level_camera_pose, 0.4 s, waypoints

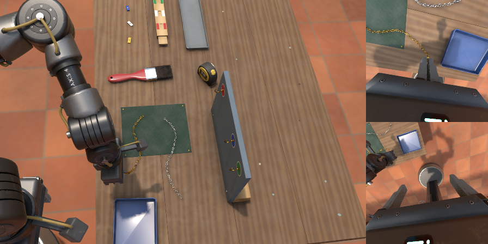R -177 609 106, 0 100 0, 4 0 -100, 110. L -87 965 340, 16 99 1, 9 0 -100, 4. Base. Camera 1863, 8 88 47, 100 -9 0
R456652277500600500504500400110 L478741335516599501509500400004 B500500500

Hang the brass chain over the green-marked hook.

L479707344549587506488514402000
